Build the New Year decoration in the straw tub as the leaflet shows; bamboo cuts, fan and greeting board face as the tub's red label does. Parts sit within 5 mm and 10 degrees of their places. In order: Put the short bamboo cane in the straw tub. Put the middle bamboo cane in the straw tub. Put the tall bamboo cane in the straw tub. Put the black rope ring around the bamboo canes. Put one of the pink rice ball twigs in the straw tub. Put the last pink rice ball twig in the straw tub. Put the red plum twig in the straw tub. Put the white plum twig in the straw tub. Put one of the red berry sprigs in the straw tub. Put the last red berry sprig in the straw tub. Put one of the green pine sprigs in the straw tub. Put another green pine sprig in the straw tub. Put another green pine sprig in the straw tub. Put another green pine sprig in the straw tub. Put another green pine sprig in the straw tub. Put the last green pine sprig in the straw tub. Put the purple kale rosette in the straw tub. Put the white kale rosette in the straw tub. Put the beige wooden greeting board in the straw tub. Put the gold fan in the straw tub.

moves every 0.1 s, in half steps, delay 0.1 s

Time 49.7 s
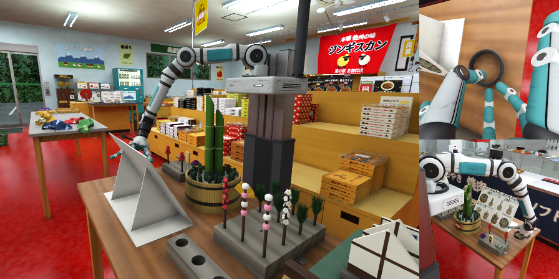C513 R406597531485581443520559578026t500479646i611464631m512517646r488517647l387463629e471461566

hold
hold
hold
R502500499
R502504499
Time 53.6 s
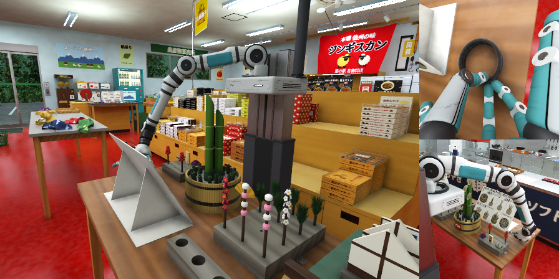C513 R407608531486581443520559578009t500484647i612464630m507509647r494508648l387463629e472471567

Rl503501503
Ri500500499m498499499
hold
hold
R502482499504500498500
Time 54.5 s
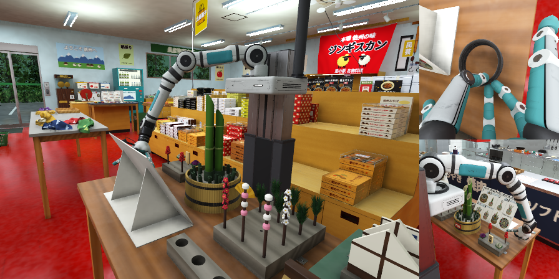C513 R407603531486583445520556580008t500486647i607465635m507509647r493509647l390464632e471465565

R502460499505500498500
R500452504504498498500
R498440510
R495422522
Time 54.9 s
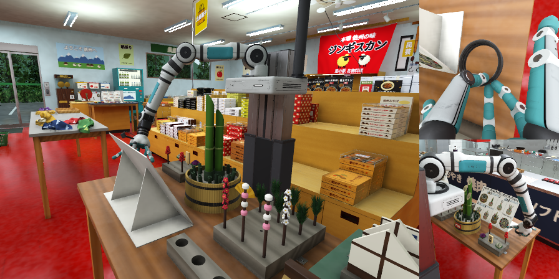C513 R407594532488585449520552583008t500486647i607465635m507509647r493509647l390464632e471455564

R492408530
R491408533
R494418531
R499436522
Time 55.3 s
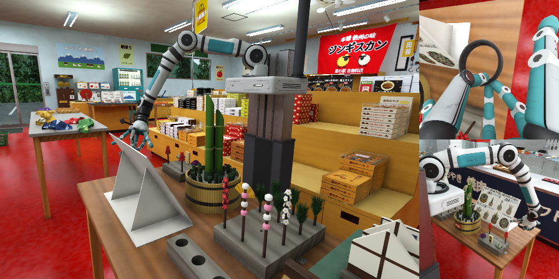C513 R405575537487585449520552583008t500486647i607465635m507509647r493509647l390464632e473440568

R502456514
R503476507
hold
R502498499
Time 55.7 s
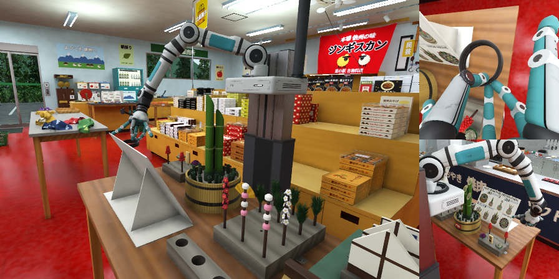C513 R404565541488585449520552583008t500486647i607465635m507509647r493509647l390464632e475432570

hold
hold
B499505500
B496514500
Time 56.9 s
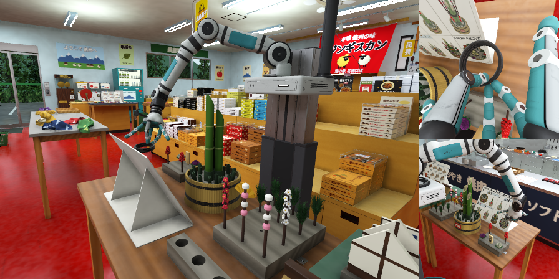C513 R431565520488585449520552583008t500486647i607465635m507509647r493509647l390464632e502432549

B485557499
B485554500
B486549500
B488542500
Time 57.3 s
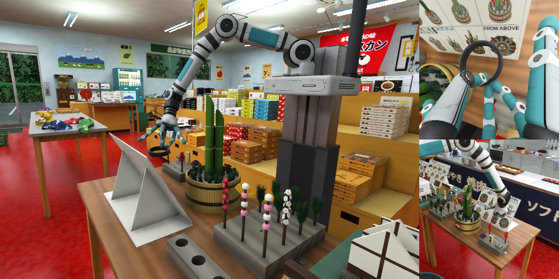C513 R451565504488585449521552583008t500486647i607465635m507509647r493509647l390464632e522432533

B491535500
B493527500
B495517500
B498507500
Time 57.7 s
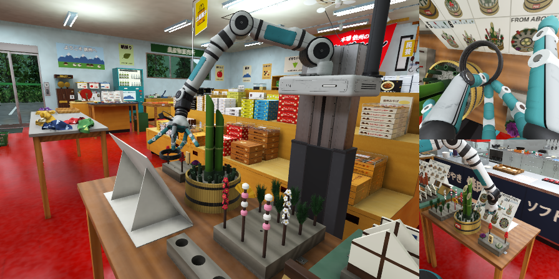C513 R464565494488585450521552583008t500486647i607465635m507509647r493509647l390464632e535432523

hold
hold
hold
hold
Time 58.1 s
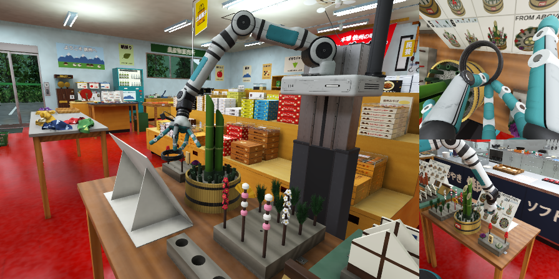C513 R465566493488585449521552583008t500486647i607465635m507509647r493509647l390464632e536432522

R506472493502504499500
R507446486504508498500
R505418478504514498500
R506404473503520497500
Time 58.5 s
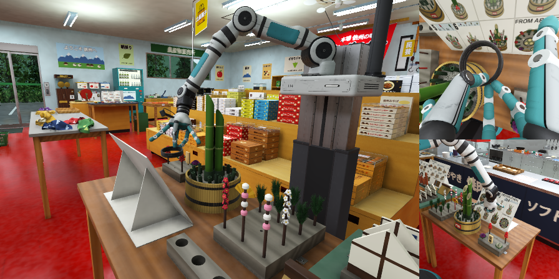C513 R466560492487586451523551583008t500486647i607465635m507509647r493509647l390464632e538426520

R507394471503522497500
R509394472503522497500
R514394472500524496500
R518396472498524496500
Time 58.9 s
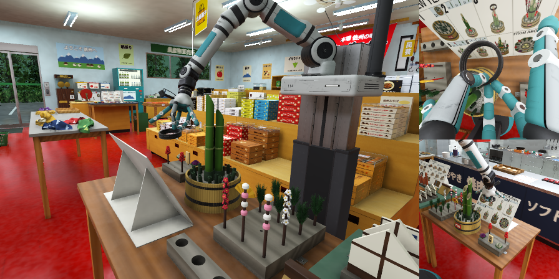C513 R467538486481588455538548579008t500486647i607465635m507509647r493509647l390464632e548408516

R530398473499524498500
R540400476500522500500
R553406481502518499500
R566414486502516499500
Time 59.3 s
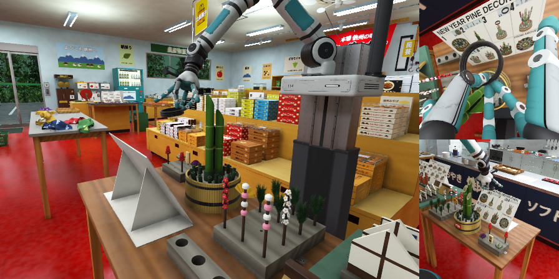C513 R472516480474588459552548570008t500486647i607465635m507509647r493509647l390464632e564392512

R577422490500516500500
R583428494501514502500
R589434493503512501500
R592442494501510502500
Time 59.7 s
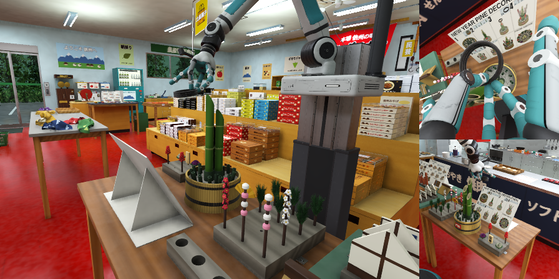C513 R488498478468588464560548564008t500486647i607465635m507509647r493509647l390464632e586378512

R591454497499508503500
R584470497499508503500
R565494497501506502500
R543518498500504500500
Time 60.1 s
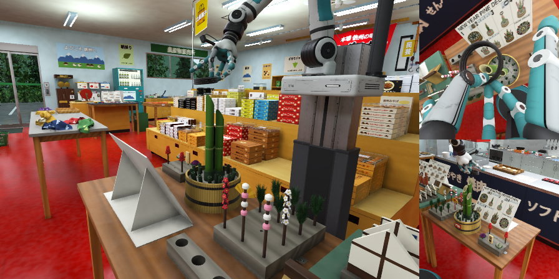C513 R508488477463587466564550559008t500486647i607465635m507509647r493509647l390464632e609371515

R522532499
R507534501
R501522502
hold
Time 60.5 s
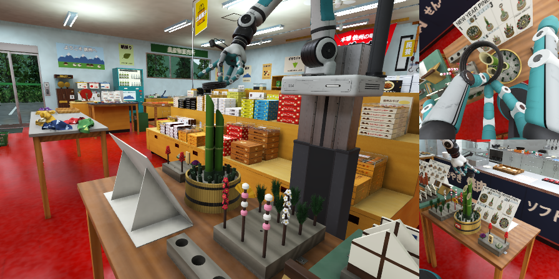C513 R514494476463587467565550558008t500486647i607465635m507509647r493509647l390464632e611371515

hold
hold
hold
hold
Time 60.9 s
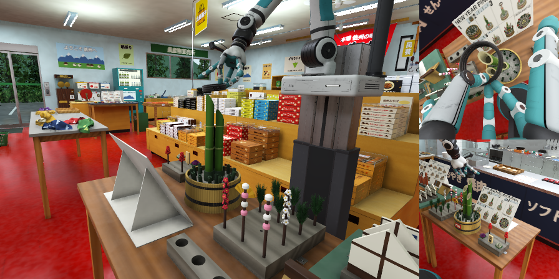C513 R514495476463587467565550558008t500486647i607465635m507509647r493509647l390464632e610371515

R497500503
hold
hold
hold
R501504502499500503500
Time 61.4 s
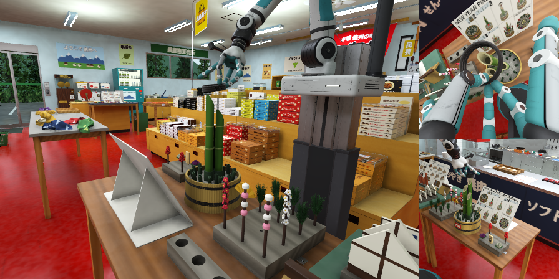C513 R513495476463587467565550558008t500486647i607465635m507509647r493509647l390464632e609371514

R500510504497500503500
R502512504
R501510502497500503500
R501510502497500503500
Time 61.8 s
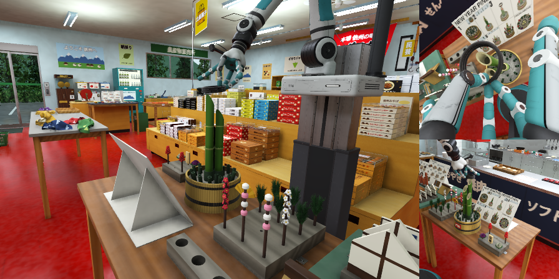C513 R513497477462586466564551557008t500486647i607465635m507509647r493509647l390464632e608372514

R502512504497500503500
R502512504
R502510504498500501500
R499510503497500503500
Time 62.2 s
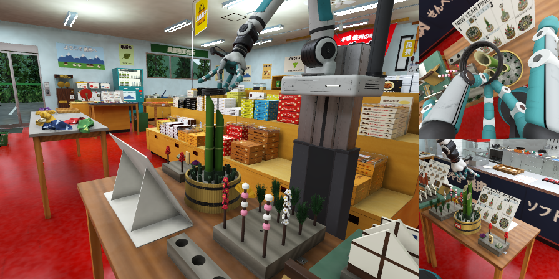C513 R513500477460584465563554556008t500486647i607465635m507509647r493509647l390464632e606372514

R499510503
R502510504499500503500
R502510504497500503500
R502510504
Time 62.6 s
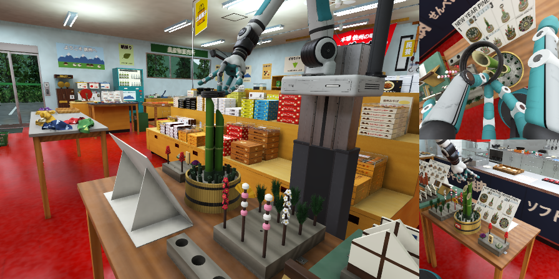C513 R513502477458583463562556556008t500486647i607465635m507509647r493509647l390464632e604372514

R502510504498500501500
R501510502498500501500
R501514502497500503500
R502522504
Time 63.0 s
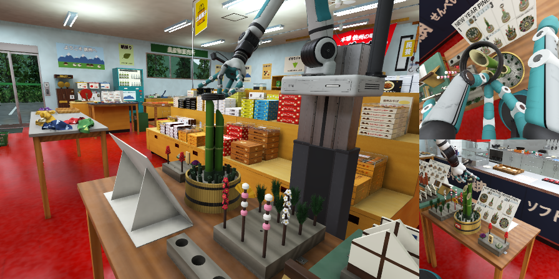C513 R513505477457582462561557555008t500486647i607465635m507509647r493509647l390464632e601373513

R504530505
R504534505
R504536505
R504536505
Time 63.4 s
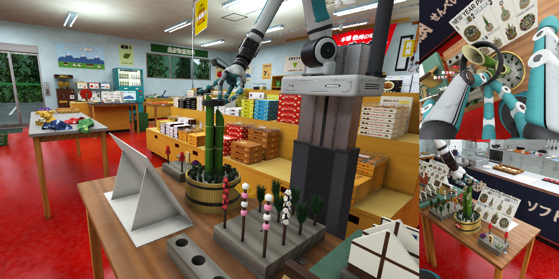C513 R514511478456581461560558554008t500486647i607465635m507509647r493509647l390464632e595375512

R504538505
R504540505
R503542503
R502542504
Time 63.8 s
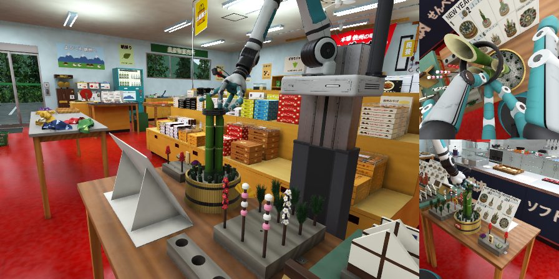C513 R514520478456581461560558554008t500486647i607465635m507509647r493509647l390464632e586378511

R501542502
R501542502498500501500
R501542502
R502542504499500503500
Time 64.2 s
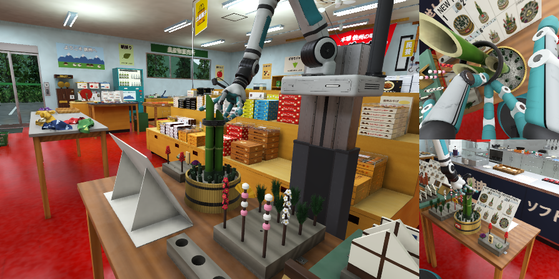C513 R514530478456581461560559554008t500486647i607465635m507509647r493509647l390464632e576383509

R503542503
R503540501499500503500
R503538501496500502500
R501534502
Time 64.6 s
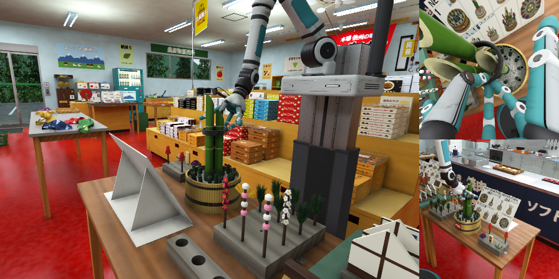C513 R514539478455580460559560554008t500486647i607465635m507509647r493509647l390464632e566390508

R502530504
R503526503501500502500
R503522501
R502518499
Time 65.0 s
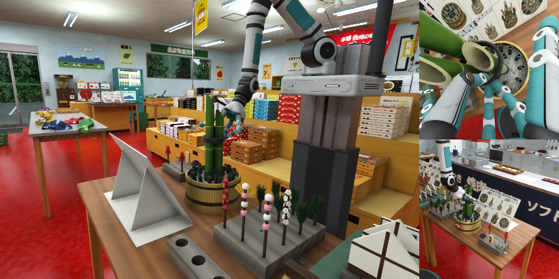C513 R514547479455579460559561553008t500486647i607465635m507509647r493509647l390464632e559396507

R501516502
R501510502
hold
hold
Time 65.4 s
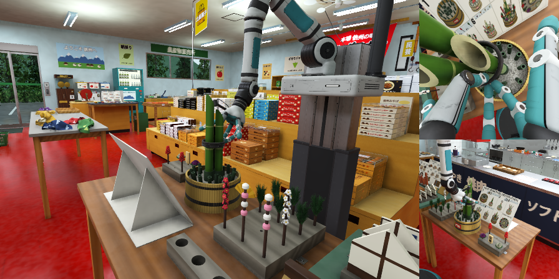C513 R514550478454579460559561553008t500486647i607465635m507509647r493509647l390464632e556400506

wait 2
Ri503499497m499499499
Rt500501500i501500499m499500500r501500500
Rt500499500i501500500m500501500r500501500
Rm501501500r499501500
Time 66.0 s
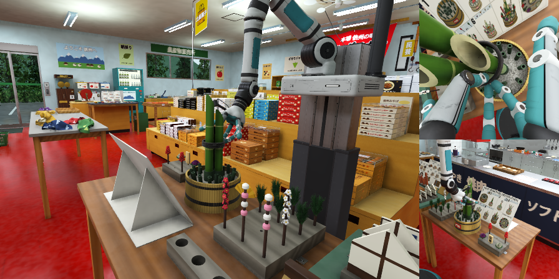C513 R514550478454579460559561553008t500486647i606466635m507509647r493509647l390464632e556400506

Rt500499500
Rt500497500i503499497m502503500r498503500l499500499
Rt500494500i504498496m504506500r496506500l498500498
Rt500496500i505498496l498499498
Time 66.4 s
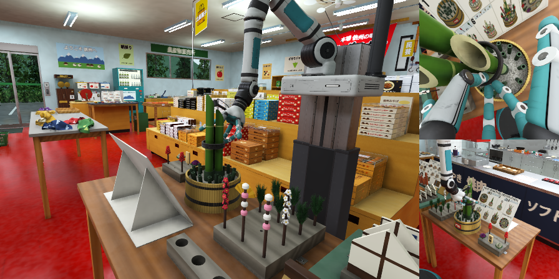C513 R514550478454579460559561553011t500485647i607466634m508510647r492510647l390464632e556400506

Rm502504500r498504500l498499498
Ri503499498
R503496501
R503486501
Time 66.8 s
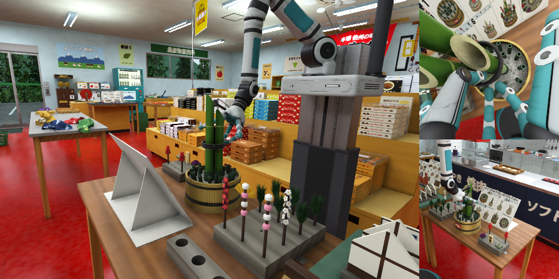C513 R514550478454579460559561553022t500481647i613463629m511515647r489515647l388463630e556400506

R503474503i501500499
R507462506
R509456511
R513456514
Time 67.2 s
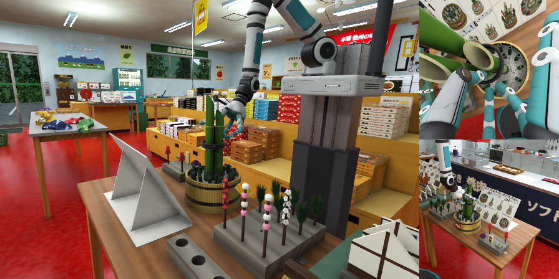C513 R515544479454579460559561553022t500481647i611464631m511516647r489516647l388463629e560395507

R510460517
R498478529
R484496542
R481504541
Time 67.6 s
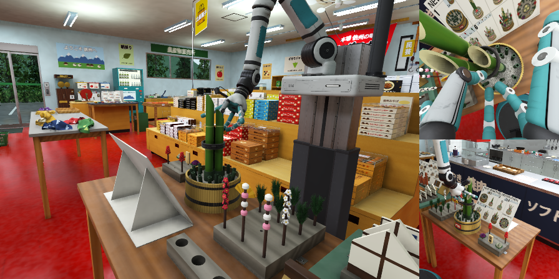C513 R516538484454579460559561553022t500481647i611464631m511516647r489516647l388463629e567389511

R485502531
R494500516
hold
hold
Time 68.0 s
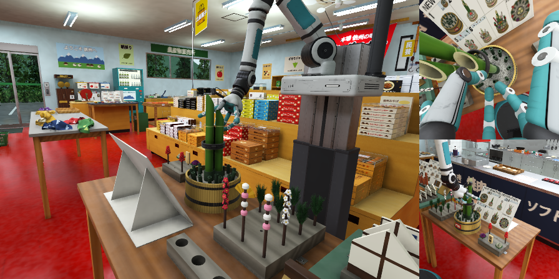C513 R513538490454579460559561553022t500481647i611464631m511516647r489516647l388463629e566390516

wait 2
Rt500497501i501500499m502503501r498503501l501501501
Rt500480505i495502504m512516505r488516505l507503506
Rt500456506i485505511m527537506r473537506l517506512
Rt500444501i479506513m536550500r464550500l523507515
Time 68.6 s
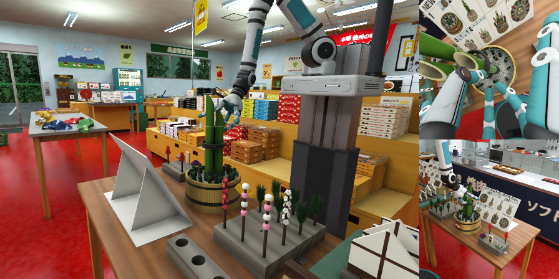C513 R513538490454579460559561553031t500476649i610465632m514519648r486519648l389464631e566390516

Rt500451496i483505509m532544495r468544495l521506512
Rt500468493i491503504m520527493l513504507
Rt500484495i496501500r491512495
hold
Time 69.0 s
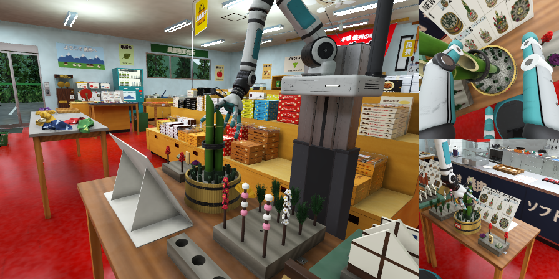C513 R513538490454579460559561553153t500416649i587472647m550569649r450569649l412471646e566390516

hold
hold
R491498484493498499500t500509500i497501500m498498500r502497500l504501500
R483496468488496497500t500513500i493502500m496495500r504494500l507502500
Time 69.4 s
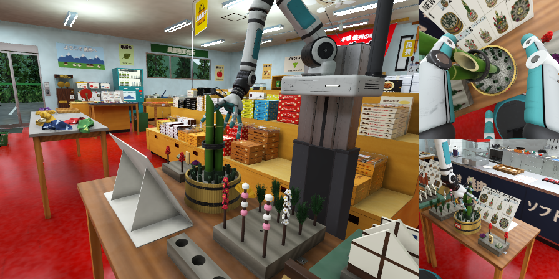C513 R513538490454579460559561553158t500409646i586472646m553573647r447573647l414472647e566390516

R491492475485496496500t500512500i491503500m494492500r506492500l509503500
R506488493485496496500t500509500i490503500m494491500r506492500l510503500
R531486515483496492500t500506500i490504500m494492500r506492500l510503500
R550482528484496490500t500505500i490504500m494492500r506491500l510504500
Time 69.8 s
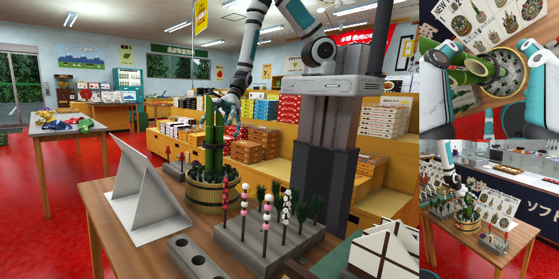C513 R511537484458576451559564549141t500423647i576475647m547565647r453564647l424475647e564391516

R561480519485494487500t500504500i489504500m494492500r506491500l510504500
R566480496488490483500t500504500i489503500m494492500r506491500l510504500
R563484469494484481500t500506500i489503500m494492500r506492500l511503500
R556486449495482480500t500507500i489503500m494492500r507491500l511503500
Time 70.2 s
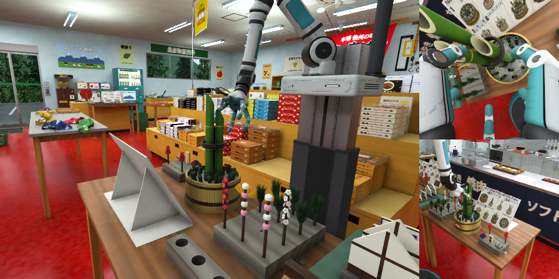C513 R524533487468574441564563545121t500430647i564480647m540555647r460554647l436480647e568388522

R551492438499484478500t500508500i489504500m494491500r507491500l511503500
R545496434500486480500t500508500i489504500m494491500r507491500l511504500
R539498430501486482500t500508500i489504500m494491500r507491500l511504500
R531500427503488483500t500508500i489504500m493491500r507491500l511504500
